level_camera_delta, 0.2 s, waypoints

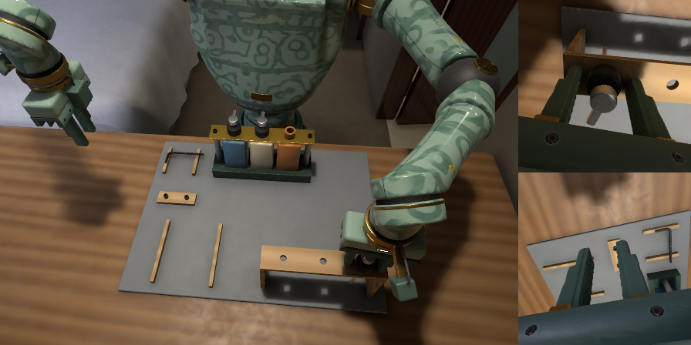R -331 459 417, -1 100 -1, 8 1 100, 25. L 174 554 204, 1 100 0, -98 1 22, 46. Base. Camera 695, -1 82 58, 100 1 0

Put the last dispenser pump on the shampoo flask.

R500500500 L501500500500500500466
